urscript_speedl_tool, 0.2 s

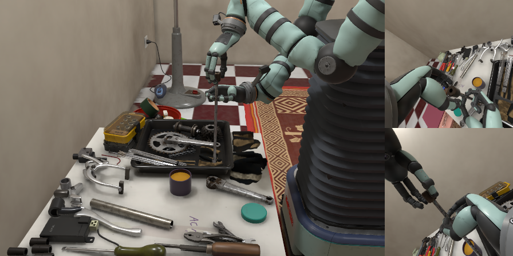R 57 364 855, -44 0 -90, -90 0 44, 0, tips 16 30 90, 16 44 92, 5 38 53. L 64 301 861, 0 100 0, 57 0 82, 38, tips 13 -14 104, 18 -64 105, 3 -64 105. Camera 969, 0 46 89, 100 0 0

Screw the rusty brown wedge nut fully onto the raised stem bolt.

speedl(in_tool([0.000, 0.000, 0.000, 0.00, 0.00, 0.00]), a=5) # right
rq_move(254) # right
set_thumb([0.000, 0.000, 0.000]) # right
set_index([0.000, 0.000, 0.000]) # right
set_middle([0.000, 0.000, 0.000]) # right
speedl(in_tool([0.007, -0.003, 0.003, 0.00, 0.00, 0.00]), a=5) # left
rq_move(162) # left
set_thumb([-0.001, -0.024, 0.000]) # left
set_index([0.000, 0.026, -0.001]) # left
set_middle([0.000, 0.020, 0.000]) # left
